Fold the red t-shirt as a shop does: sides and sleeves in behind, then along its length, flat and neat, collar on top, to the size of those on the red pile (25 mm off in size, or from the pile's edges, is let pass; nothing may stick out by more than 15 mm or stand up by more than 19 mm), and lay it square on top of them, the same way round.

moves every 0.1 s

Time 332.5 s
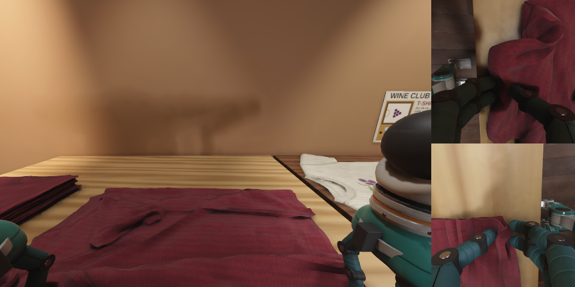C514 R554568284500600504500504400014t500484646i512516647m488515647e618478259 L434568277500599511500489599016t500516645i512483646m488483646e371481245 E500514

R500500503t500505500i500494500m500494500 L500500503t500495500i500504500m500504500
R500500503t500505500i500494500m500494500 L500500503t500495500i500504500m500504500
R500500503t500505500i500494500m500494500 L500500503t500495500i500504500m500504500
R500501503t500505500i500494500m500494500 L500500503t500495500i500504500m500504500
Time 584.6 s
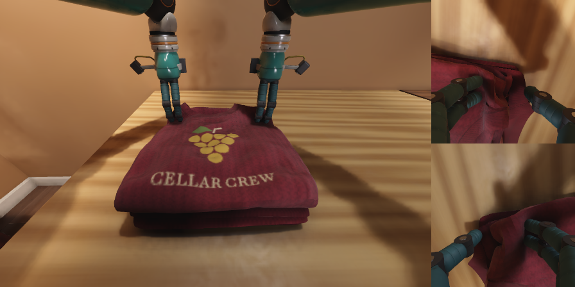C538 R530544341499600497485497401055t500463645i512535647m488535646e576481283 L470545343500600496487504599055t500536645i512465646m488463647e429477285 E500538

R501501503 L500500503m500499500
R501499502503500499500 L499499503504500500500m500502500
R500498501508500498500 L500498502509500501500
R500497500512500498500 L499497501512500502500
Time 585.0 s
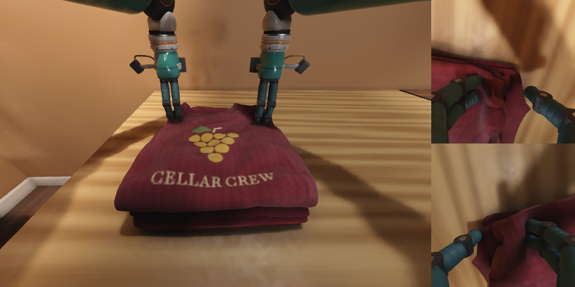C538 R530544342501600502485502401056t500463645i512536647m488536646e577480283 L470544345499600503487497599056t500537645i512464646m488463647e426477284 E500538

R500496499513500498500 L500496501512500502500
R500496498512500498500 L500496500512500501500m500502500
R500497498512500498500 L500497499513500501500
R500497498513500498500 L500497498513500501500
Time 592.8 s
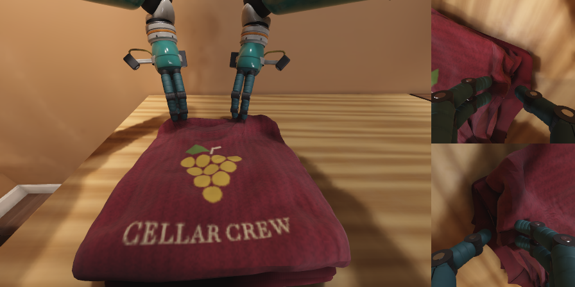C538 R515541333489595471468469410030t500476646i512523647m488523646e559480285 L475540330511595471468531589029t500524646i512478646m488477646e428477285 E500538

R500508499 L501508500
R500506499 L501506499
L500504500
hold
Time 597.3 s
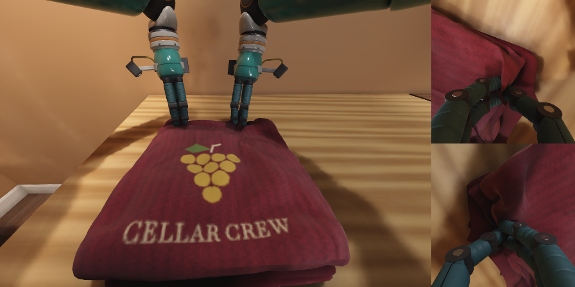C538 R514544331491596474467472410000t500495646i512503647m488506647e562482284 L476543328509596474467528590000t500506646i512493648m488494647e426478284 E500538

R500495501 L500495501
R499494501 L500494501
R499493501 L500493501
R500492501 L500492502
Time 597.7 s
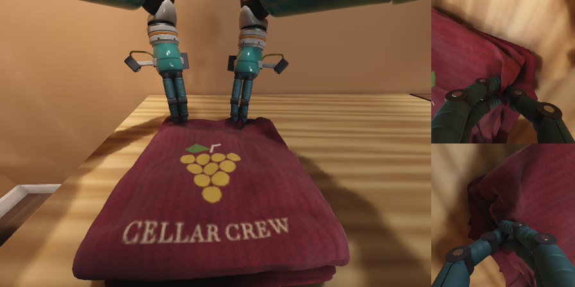C538 R514541331491596474467472410000t500495646i512503647m488506647e562480285 L476540328509596474467528590000t500506646i512493648m488494647e426477284 E500538

R500491502 L500493503
R500492502 L500494503
R500493502 L500494503
R501493503 L500494504
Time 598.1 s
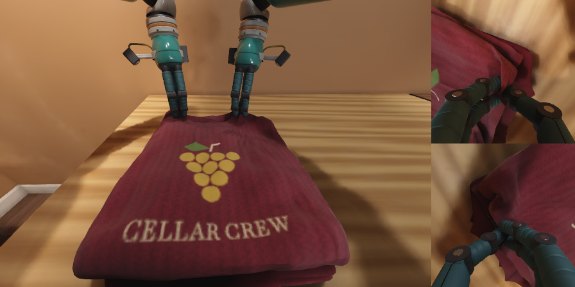C538 R514538332491596474467472410000t500495646i512503647m488506647e562478285 L476537330509596474467528590000t500506646i512493648m488494647e427475285 E500538

R502494504 L500495505
R501495504 L500496505
R501496503 L500497504
R501497503 L500498503
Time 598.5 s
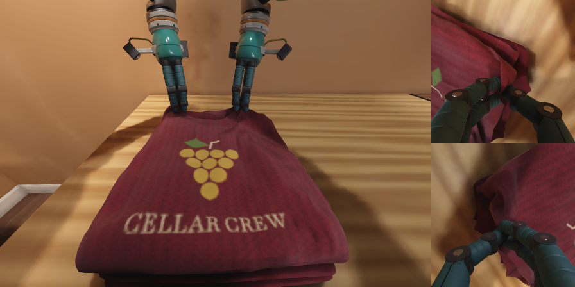C538 R515536333491596474467472410000t500495646i512502647m488506647e560477285 L476535332509596474467528590000t500506646i512493648m488494647e429474285 E500538

L500499502
hold
R500500500
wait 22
R500498501 L500499502
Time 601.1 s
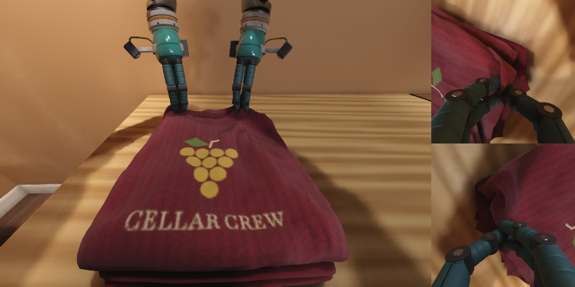C538 R515535334491596474467472410000t500495646i512502647m488506647e560476285 L476535332509596474467528590000t500506646i512493648m488494647e430474285 E500538

R500497503 L500498503
R500496505 L500497505
R500496505 L500497506
R501496506 L500498507
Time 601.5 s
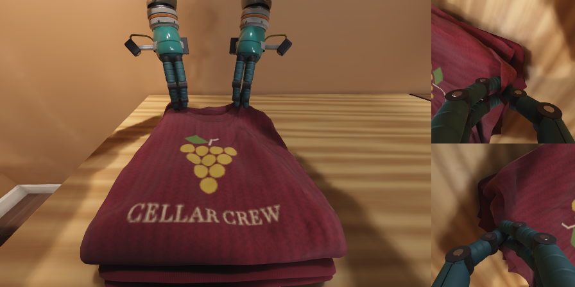C538 R515534336491596474467472410000t500495646i512502647m488506647e557475286 L476534334509596474467528590000t500506646i512493648m488494647e432473286 E500538

R501499507 L500500507
R500504505 L500504505
R500508502 L500508502
R501510501 L500509501
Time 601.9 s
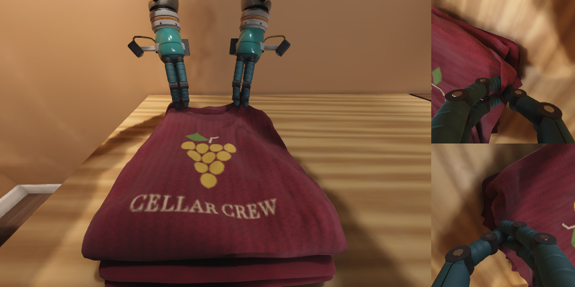C538 R515535338491596473467472410000t500495646i512502647m488506647e553474286 L476535336509596474467528590000t500506646i512493648m488494647e436473286 E500538

R500510501 L500509501
R500509500 L500509500
R500510500 L500509499
R500510500 L500508500
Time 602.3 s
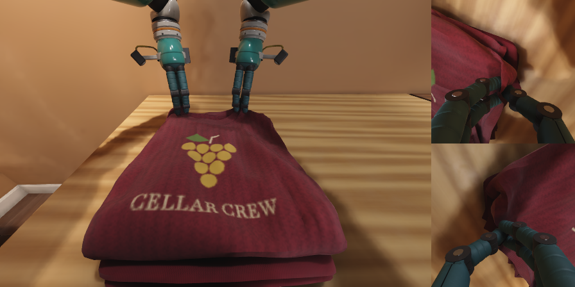C538 R515539338491596474467472410000t500495646i512502647m488506647e551476285 L476539336509596474467528590000t500506646i512493648m488494647e437475286 E500538

R500510499 L500508500
R500509499 L500508499
R500508499 L500508498
R500506499 L500506499
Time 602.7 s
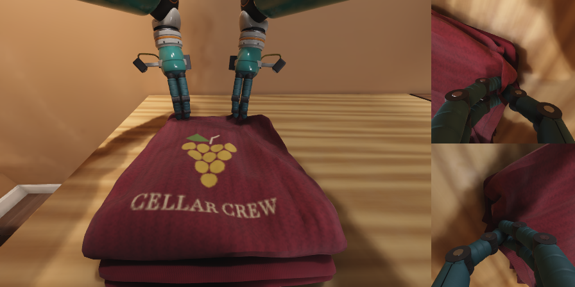C538 R515543337491596474467472410000t500495646i512502647m488506647e551478285 L476543336509596474467528590000t500506646i512493648m488494647e437477285 E500538

R500505499 L499504500
L500502500
hold
hold
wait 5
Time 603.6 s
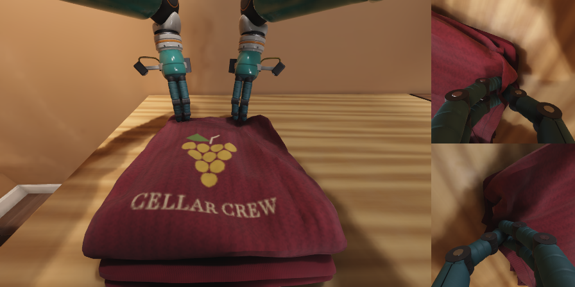C538 R515544337491596474467472410000t500495646i512502647m488506647e551479285 L476544336509596474467527590000t500506646i512493648m488494647e437478285 E500538

hold
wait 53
R501502501502500500500t500524484i500482489m500481489 L499502500501500500500t500475485i500520489m500518490
R501503502504500499500t500506494i500499496m500497496 L499502501503500501500t500493494i500504495m500503496
R502502503504500498500t500484499i500518499m500515499 L499502502504500501500t500515499i500486499m500485499
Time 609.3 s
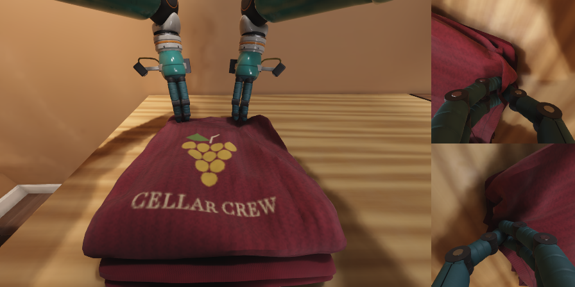C538 R516545337492597476467475409000t500495645i512503646m488507647e554480285 L476544336509597476467525591000t500506646i512492647m488493647e435478285 E500538

R501500503504500499500t500478500i500519500m500521500 L499501502504500501500t500522500i500480500m500479500
R500500503503500499500t500473501i500526501m500523501 L499501502504500502500t500526500i500478500m500477500
R501500503503500499500t500484501i500516501m500515501 L499500502504500502500t500515500i500487500m500486500
R501500502504500499500t500494500i500509500m500505500 L500499503504500501500t500506500i500495500m500495500
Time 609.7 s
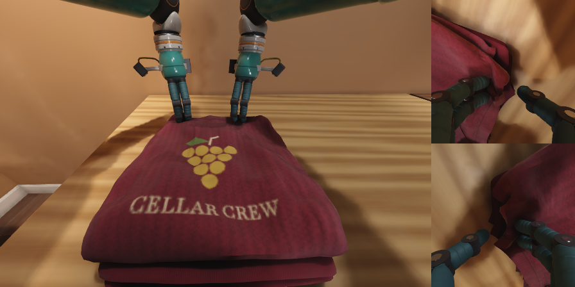C538 R516545339493598481467480408039t500471646i512526647m488528647e557480285 L475545337506598482466519592040t500529645i512472646m488472646e432477285 E500538

R501500502504500498500i500502500 L500500502503500501500
R501500502504500498500 L499500502503500501500t500499500i500501500
R501500503504500499500t500501500 L499499503504500501500t500499500
R501500503503500499500 L499499503504500501500
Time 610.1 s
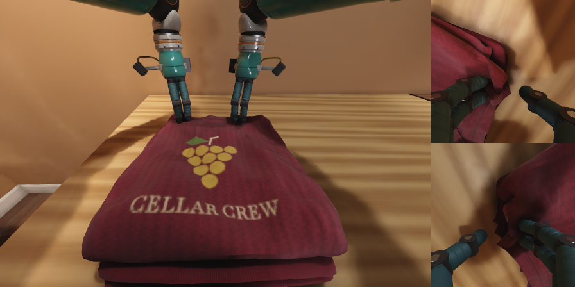C538 R517545340496599488466487407041t500470645i512528646m488529647e560480285 L475544338505599487466513593041t500529645i512472647m488472646e430477285 E500538

R501500502503500499500 L500500502504500501500
R501499502504500499500 L499500503504500502500
R501500502504500499500 L499500502503500502500
R500500502502500499500
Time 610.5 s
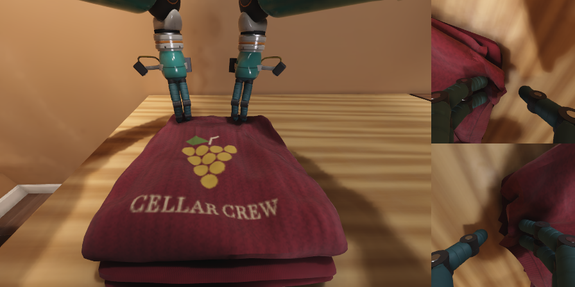C538 R517545341497600493466492406040t500471645i512528646m488529647e563479285 L475544340502600493466508594040t500529645i512472646m488472646e429476285 E500538

hold
hold
hold
R500495500 L500495500
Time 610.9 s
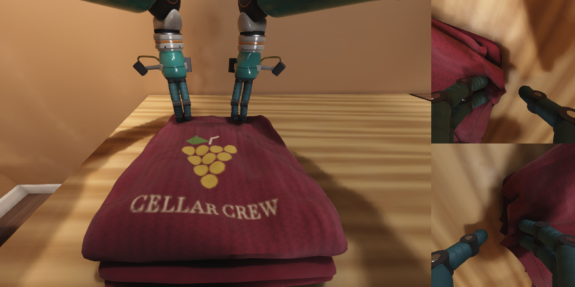C538 R517545341498600493466493406040t500471645i512528646m488529647e562479285 L475544339502600493466507594040t500529645i512472646m488472646e429476285 E500538

R500489500 L500489501
R500484500 L500484501
R500482499 L500482500501501500500
R501479499504497499500 L500480498504503500500
